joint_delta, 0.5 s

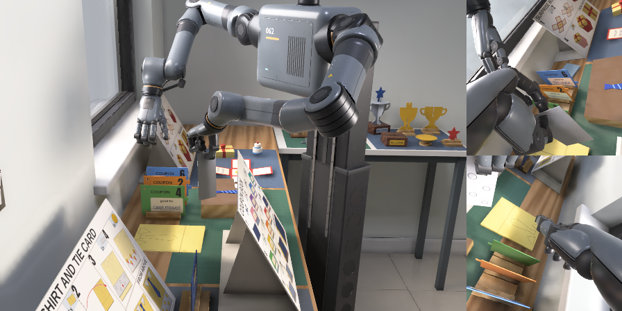R joints -3 102 -28 137 73 -39 5, 386 -309 253, -19 -18 -97, 70 66 -26, 0, tips 67 95 79, 27 81 104, 6 85 111, -16 79 106. L joints 53 42 -88 127 40 -42 25, 330 -106 236, -5 -8 -100, -16 98 -7, 0, tips 17 -38 108, 24 -50 108, 6 -45 63, -14 -43 56. Torso joints 829. Base. Camera 1070 1074 717, -55 -77 -32, -82 58 1

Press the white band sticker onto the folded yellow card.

R500500500500501500499500t501500500i500500500m500500500r500500499 L671523452444862578132501t503491495i499507495m500500500r500500500 B500500500
